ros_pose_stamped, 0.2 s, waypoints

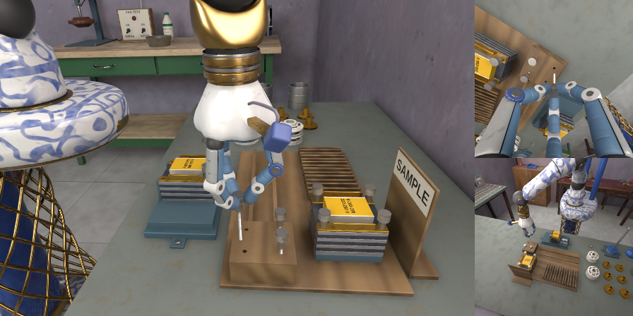R 507 -251 128, 1 1 -100, -100 -1 -1, 11, tips 0 -13 145, 12 6 145, -12 7 146. Base. Camera 541 -579 355, -9 88 -47, 100 8 -3
pose: {position: {x: 0.5071, y: -0.2509, z: 0.1282}, orientation: {x: -0.712, y: 0.702, z: 0.001, w: 0.006}}
gripper: {position: 0.0110}
thumb: {thumb_x: 0.0000, thumb_y: -0.0132, thumb_z: 0.1455}
index: {index_x: 0.0121, index_y: 0.0064, index_z: 0.1455}
middle: {middle_x: -0.0116, middle_y: 0.0072, middle_z: 0.1455}
base: {forward: 0.0000, left: 0.0000, turn_left: 0.000}

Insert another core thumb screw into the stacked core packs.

pose: {position: {x: 0.4887, y: -0.2260, z: 0.1600}, orientation: {x: -0.776, y: 0.631, z: 0.002, w: 0.006}}
gripper: {position: 0.0000}
thumb: {thumb_x: 0.0000, thumb_y: -0.0058, thumb_z: 0.1420}
index: {index_x: 0.0031, index_y: 0.0017, index_z: 0.1409}
middle: {middle_x: -0.0036, middle_y: 0.0021, middle_z: 0.1414}
base: {forward: -0.0001, left: -0.0001, turn_left: 0.000}
